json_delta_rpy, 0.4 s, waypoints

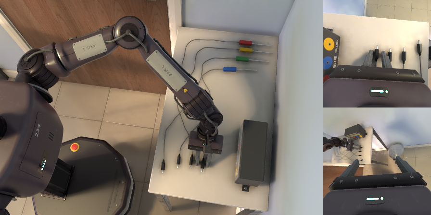R 416 -263 312, 57 38 -73, 13 -92 -37, 110. L 600 92 19, 0 -53 -85, -100 0 0, 25. Base. Camera 590 -180 1220, -13 35 -93, 98 18 -7

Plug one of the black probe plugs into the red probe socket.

{"right": {"rotation": {"roll": 0.0, "pitch": -0.1, "yaw": 0.0}}, "left": {"position": {"x": -0.2, "y": -0.4, "z": -2.9}, "grip": 0.00}}
